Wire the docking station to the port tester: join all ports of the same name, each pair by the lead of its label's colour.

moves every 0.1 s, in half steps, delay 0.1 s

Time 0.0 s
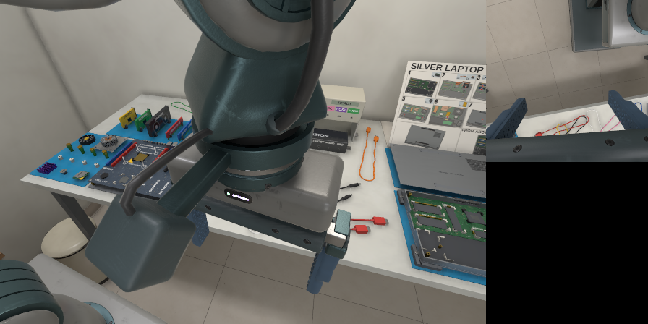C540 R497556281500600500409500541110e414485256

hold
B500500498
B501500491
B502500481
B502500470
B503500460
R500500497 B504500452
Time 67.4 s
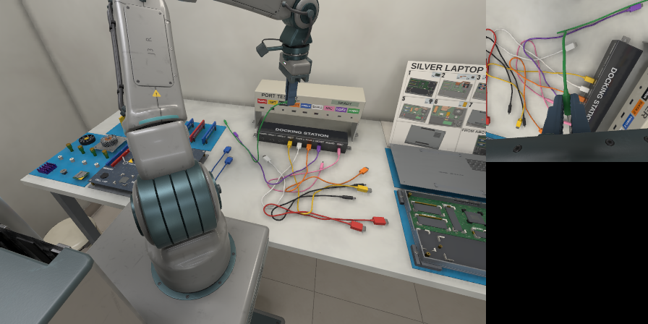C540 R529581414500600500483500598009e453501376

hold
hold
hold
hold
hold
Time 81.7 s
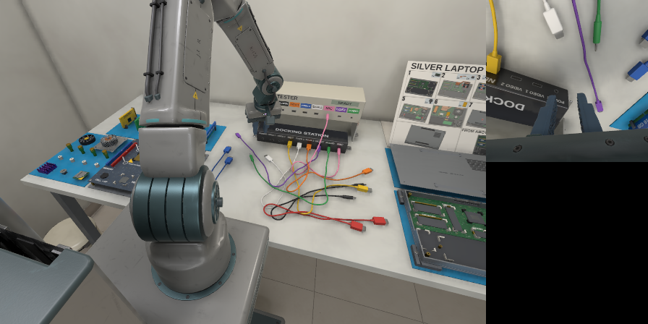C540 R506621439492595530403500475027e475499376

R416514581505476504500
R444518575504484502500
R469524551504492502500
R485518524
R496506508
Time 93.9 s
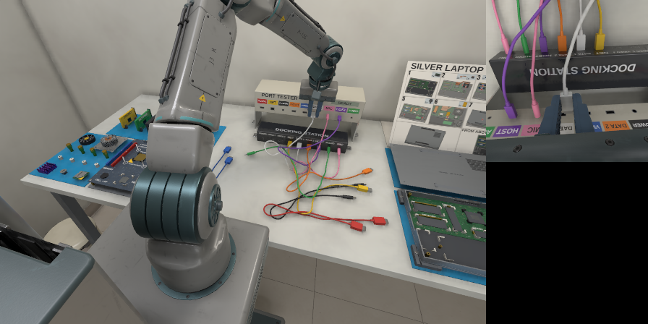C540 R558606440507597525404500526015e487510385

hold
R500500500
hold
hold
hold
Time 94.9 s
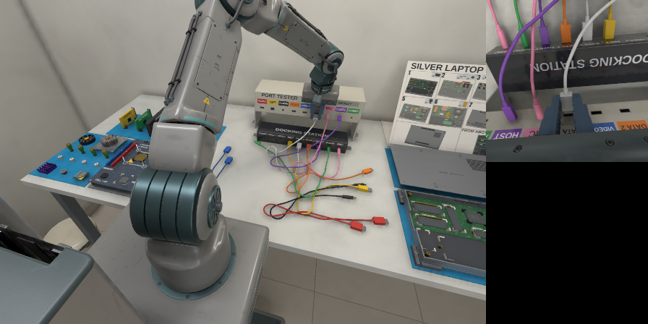C540 R560610444508596525404500529015e489514387

R503500510
R504500512
R504500515
R505500516
R506500521
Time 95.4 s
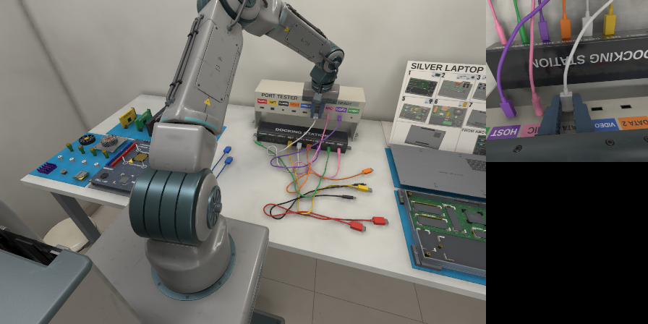C540 R561610445508597524404500529015e490516388

R507500522503500500500
R506500521
hold
hold
R502500509
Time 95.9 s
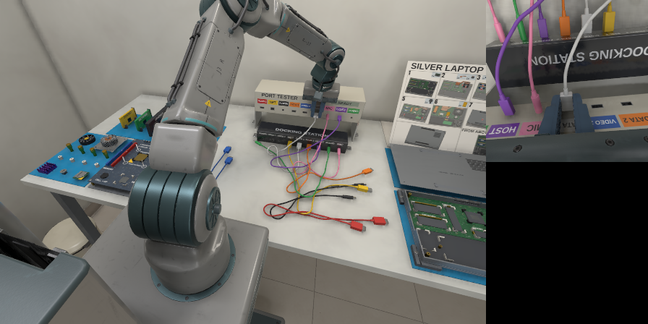C540 R561610446506597523404499529015e491518389

R499500498
R498500497
R498500497
hold
hold
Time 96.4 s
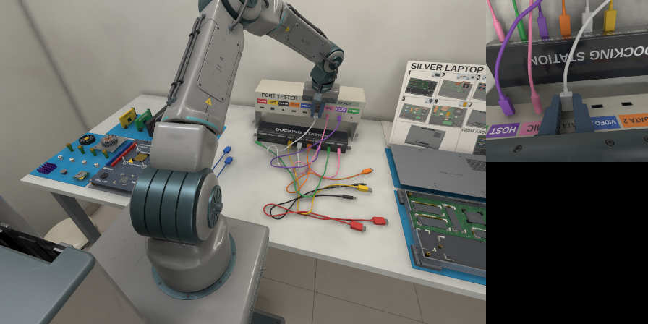C540 R561610446508596525404500529015e490516388

R497500500500500500510
R498500501500500500507
hold
R500496500
R500484497
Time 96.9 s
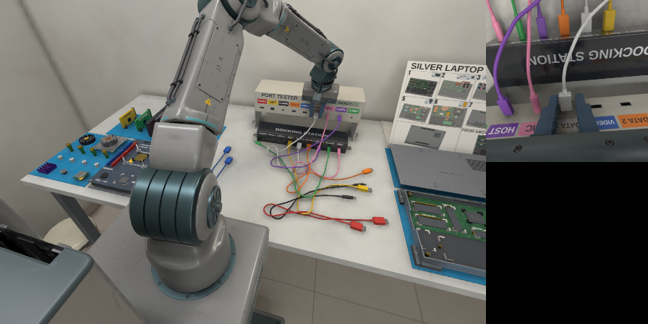C540 R561610447508596526404500529022e490516388

R493470490500498500500
R467462470500488500500
R431466452503474500503e461432455
R397496457504452499500
R378532474507430500500
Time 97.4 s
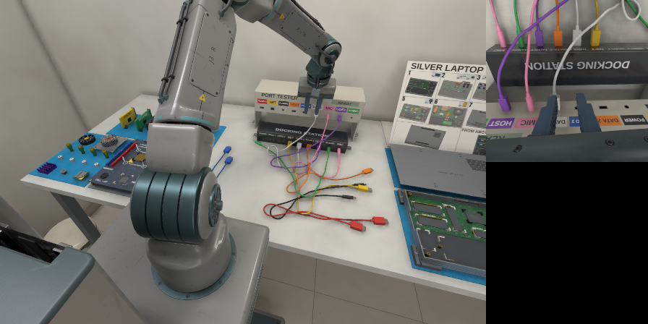C540 R552603440505596528402500517025e486507383

R372558494507416502500
R377562500507414502500
R379562499507418502500e511506502
R384562495507426502500e507512510
R407560493505448504500e506516515
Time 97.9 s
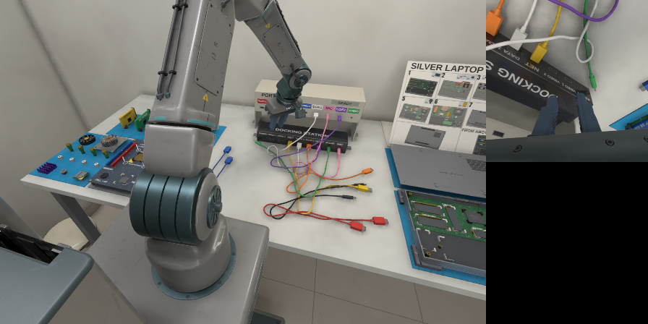C540 R521617438483594529414500450025e486501376

R438554491502470503500
R471534495
R490512497500496500500
R500500500
hold
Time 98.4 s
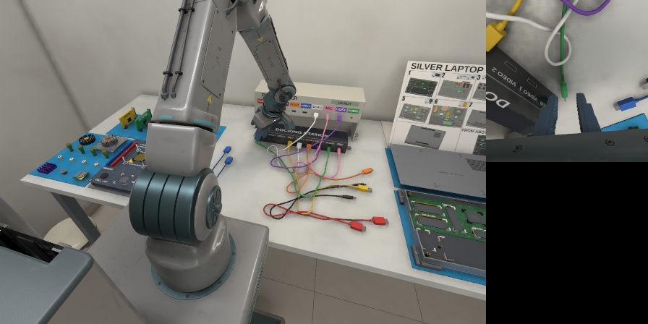C540 R510626437476593527425500434025e487504379

hold
hold
R496514505500504500495
R496530511500506500500
R494540509
R499536506500502500500
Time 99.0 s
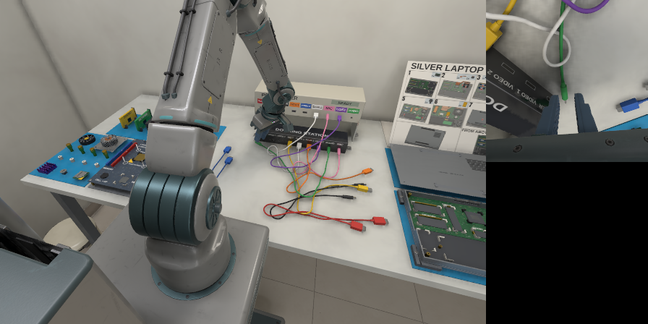C540 R509629438477593527424500435020e487505381

R500528500
R502518499
R499510498
hold
hold
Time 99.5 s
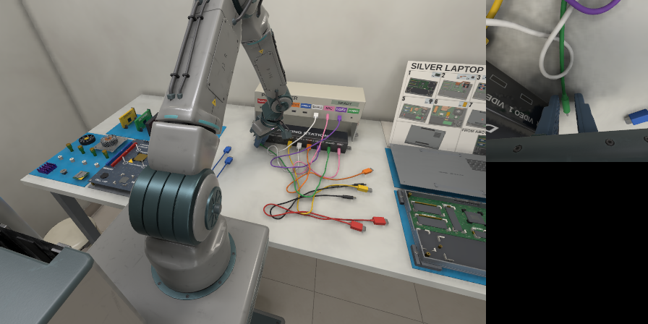C540 R509635439477593528423500436020e489509383

R500504500500500500480
hold
hold
hold
hold
hold
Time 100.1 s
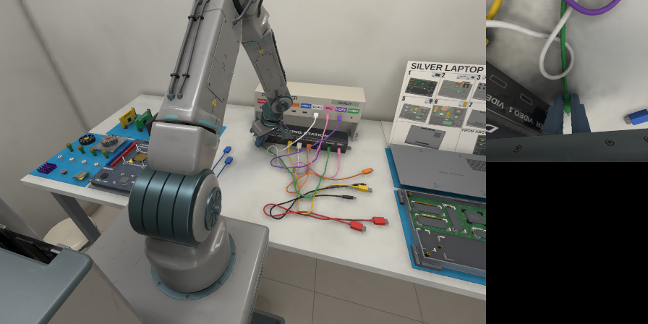C540 R509635439477593528423500436009e490509383

R500470500500504500500
R501432502500510500500
R501392502500518500500e449440453
R507378500500526500500
R534382499498532501500
R570402493498536501500
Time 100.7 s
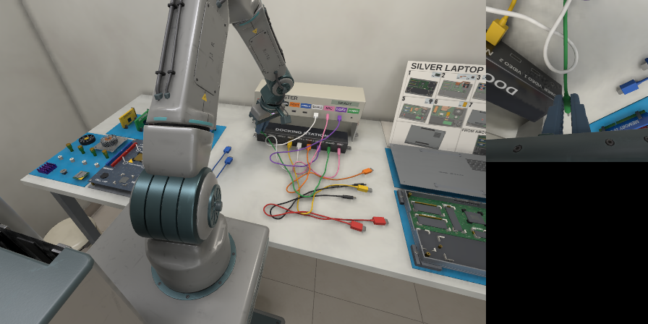C540 R509620439479593530418500443009e482499375

R608440486500540500500
R628474484500544500500
R640496482500546500500e536522518
R642498483500546500500e538528524
R640498480502546499500e542530523
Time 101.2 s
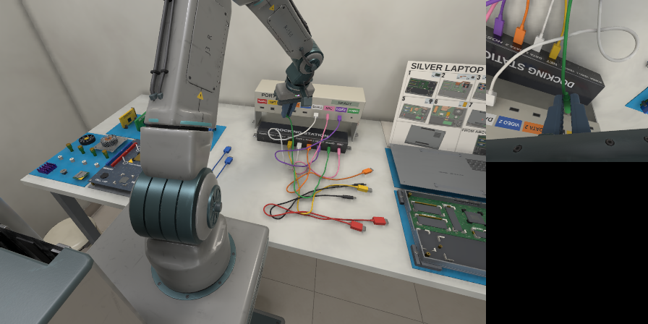C540 R535603436492593535402499478009e485496371

R642496478500544497500
R642498478499542498500
R637500482500538500500
R629510485502532499500
R616520490502526499500e562556523
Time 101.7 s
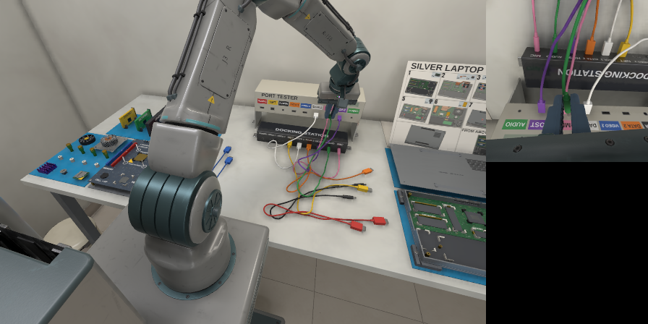C540 R571602431505593535401500516009e498505376

R581534501502518499500e546554525
R543542510
R514530509
R502512503499502498500
R500500500
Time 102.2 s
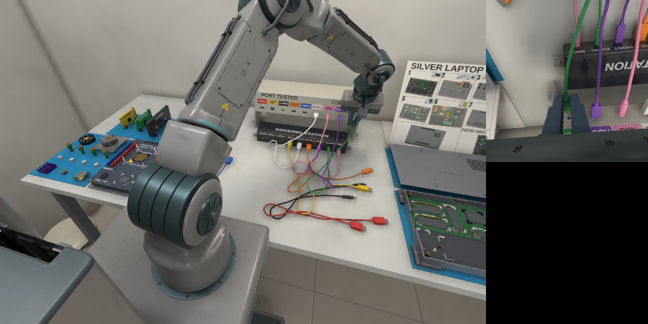C540 R588610431510593535404500529009e509516381

R498500501500500500500
hold
hold
hold
R500498503
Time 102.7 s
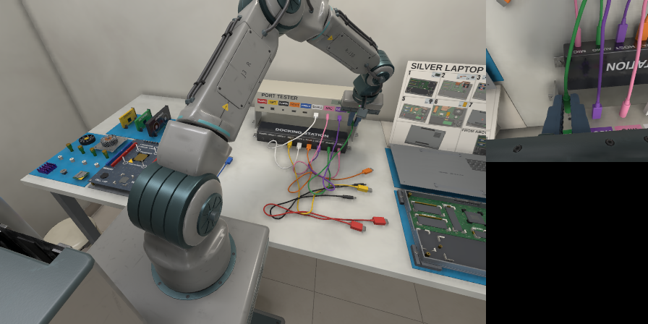C540 R589610431511593535404500529009e509517381

R501498504
R502498509
R503500510
R503500510
R503500510
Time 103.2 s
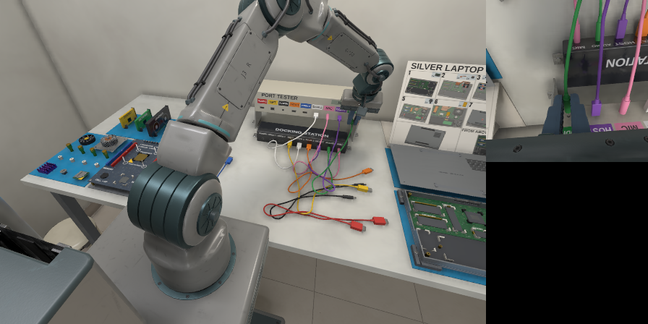C540 R589610432511593535404500529009e509517382

R504498512
R504498512
R505498514
R505498516
R505498516
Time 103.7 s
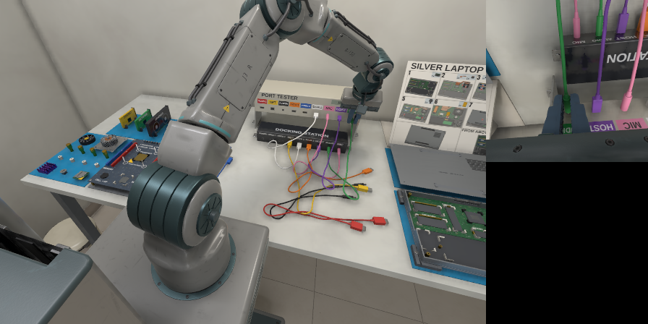C540 R590610435510594534404500529009e510519383

R505500516
R506500521
R507500522
R506500521
hold
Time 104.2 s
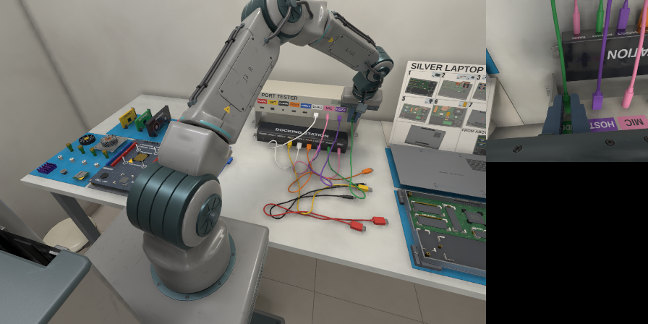C540 R590610436510594533404500529009e510521383

hold
R502500506
R500500500
R499498498
R499498498
hold
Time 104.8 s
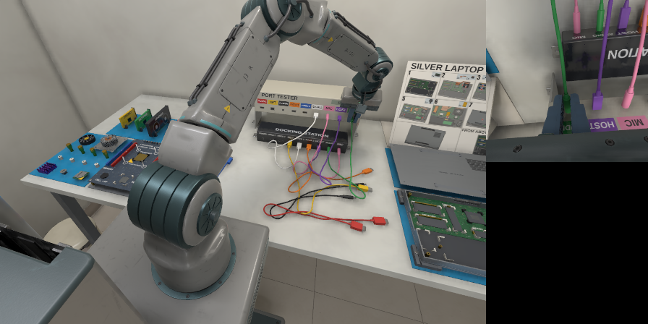C540 R590610436511593534404500529009e510520383

hold
R498498501500500500510
R498498501500500500507
hold
R502496499
R500484497
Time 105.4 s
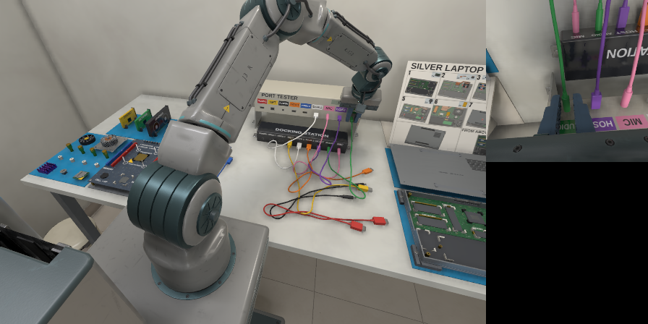C540 R590609436511593534404500529016e510520383

R499470488500500500518
R491454454500506500500
R485450416498514501500e465436467
R486470392498530501500e460440467
R493502388497542502500e468460477
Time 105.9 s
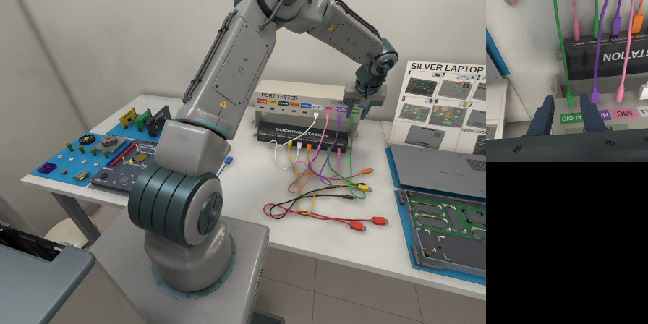C540 R589601428512593534406500533034e506512379

R500530390495554504500e474478489
R501536392495560504500e478488501
R498538388495566504500
R496538385494568505500
R496540378495568506500
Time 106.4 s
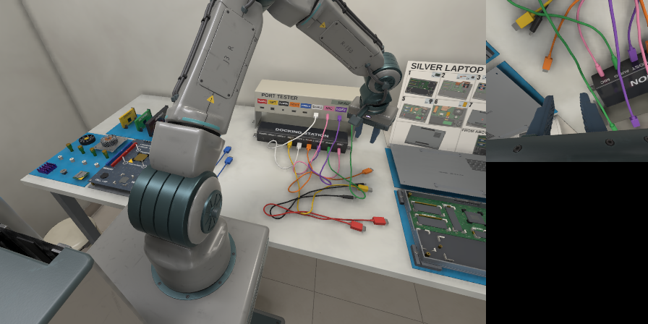C540 R587606400523594523431500572034e500505376

R493540375496568505500e500510510
R491540369496564505500e506512508
R490540370498560504500e516514505
R489540376498552504500
R490540387498542504500
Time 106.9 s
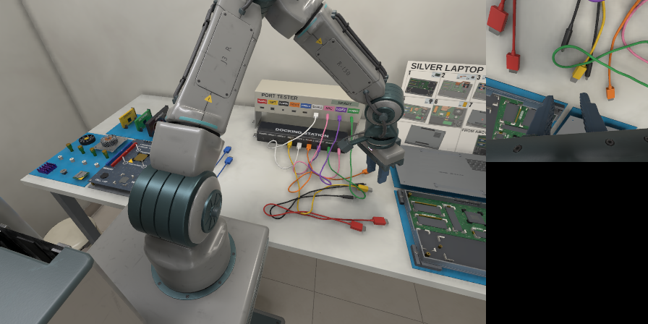C540 R585617368527596506481500598034e501507377

R492542413498528504500
R494540442498516501500
R497526472500506500500
R498508491500502500500
hold
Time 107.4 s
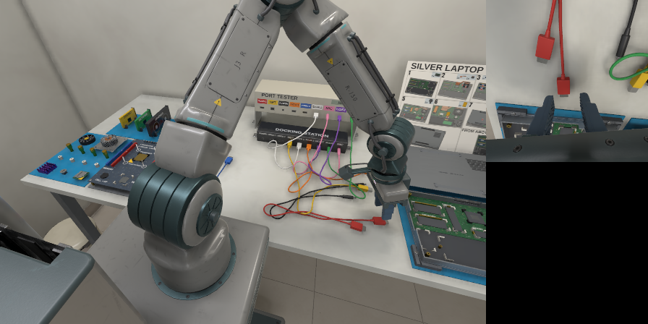C540 R584626349526597499504500600034e509509374

hold
hold
R499518498500506500500
R496534495500512500500
R496542495500512500500
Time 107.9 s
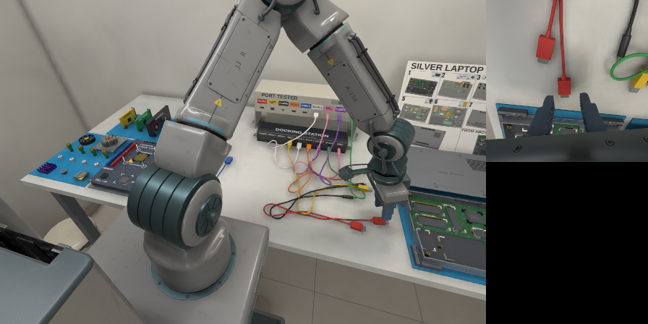C540 R584626349526597499504500600034e510510375

R498536497e516522511
R499526498e512518509
R500518500e508512504
R501510502e504504499
R500504500
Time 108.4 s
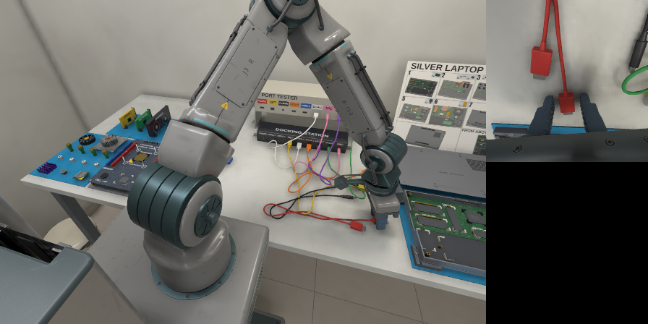C540 R583635348525597497511500599034e514515377

hold
R500504500500500500466
hold
hold
hold
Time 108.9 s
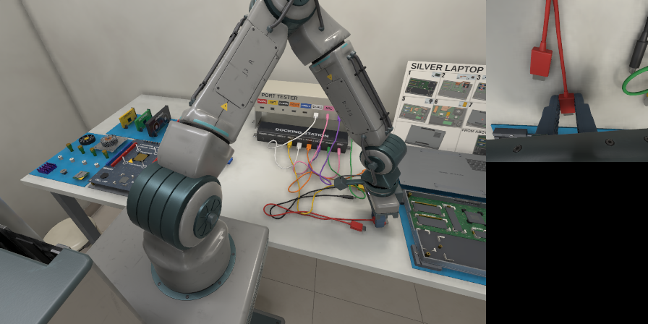C540 R583635348526597497511500599019e514515376

hold
hold
R493472510500494500500
R480442527500488500500
R455428559500478500500
R431442587500470500500
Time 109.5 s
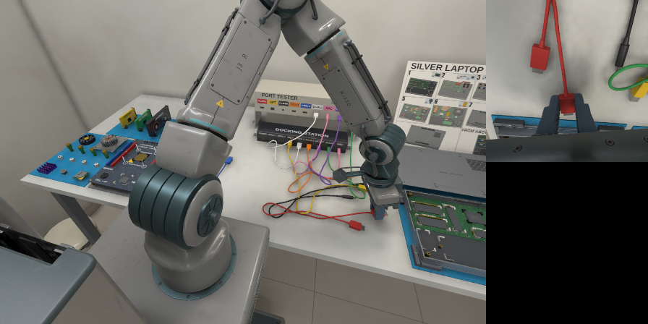C540 R582630351526597499507500600019e509511376

R418456607500462500500e398456504
R412468612500456500500
R410472613498450501500
R411472615500448500500
R411472615500446500500
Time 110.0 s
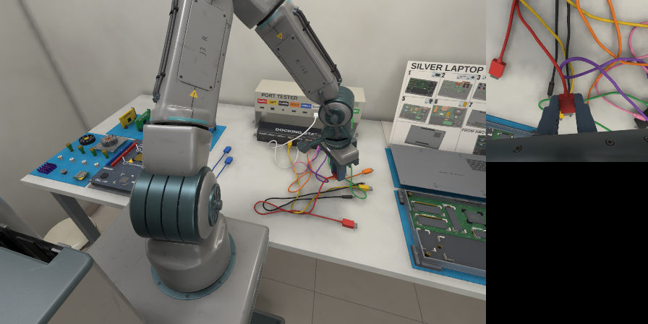C540 R559618379525597508469500595019e485499375

R410472616500444500500e432480483
R408472614501442502500e438486487
R408472614501444502500e446490488
R410474613501446502500e453494491
R410478613500448500500
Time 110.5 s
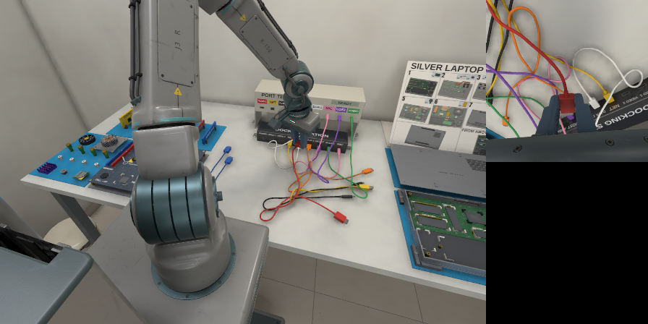C540 R537611408518597519428500569019e468495371

R415504610500452500500
R426538601500456500500
R452580576501462502500
R477604545501468502500e545550556
R494598519501480502500
